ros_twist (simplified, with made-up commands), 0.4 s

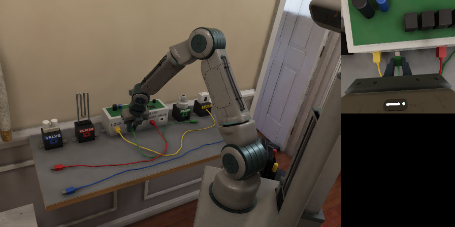R 523 -282 49, 24 -26 -94, -74 -67 -1, 19. Base. Camera 186 769 779, 14 -85 -50, -97 -21 10

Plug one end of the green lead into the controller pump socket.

twist: {linear: {x: 0.027, y: -0.030, z: 0.000}, angular: {x: -0.02, y: -0.01, z: 0.00}}
gripper: {position: 0.001}
cmd_vel: {linear: {x: 0.000, y: 0.000}, angular: {z: 0.000}}
